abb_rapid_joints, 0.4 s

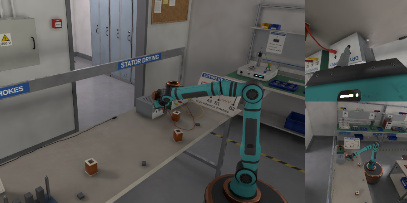R joints -32 3 106 -32 46 56, 717 303 99, 60 -8 -80, 12 99 0, 40. Base. Camera -643 1427 949, 72 -57 -40, -60 -80 6
MoveAbsJ [-31.5,3.0,105.6,-32.0,45.6,56.1], vmax, fine, tool0;
g_MoveTo 39.8;
Set_base [0.0,0.0,0.0];

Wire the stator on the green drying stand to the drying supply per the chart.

MoveAbsJ [-37.5,13.7,91.7,-37.2,57.2,72.2], vmax, fine, tool0;
Set_base [0.1,0.0,0.0];
